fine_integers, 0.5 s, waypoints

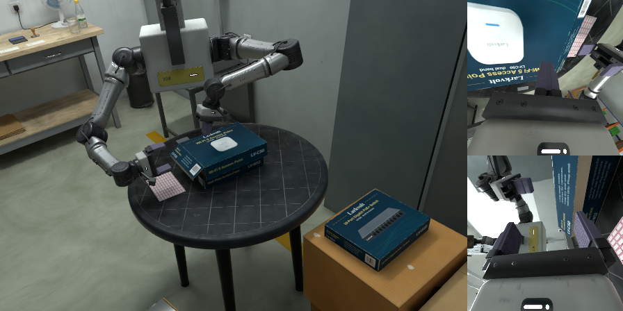R 501 -103 875, -39 92 4, -2 4 -100, 94. L 447 73 932, 13 -32 -94, 37 -87 34, 0. Base. Camera 1884 61 1724, -84 6 -54, 14 99 -9
50098,-10343,87502,-15091,-3067,3186,9400,44721,7336,93233,27431,5554,898,0,0,0,0

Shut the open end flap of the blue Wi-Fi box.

50125,-10145,86702,-15132,-3072,3186,9400,44919,7309,92033,27370,5343,928,110,57,32,5
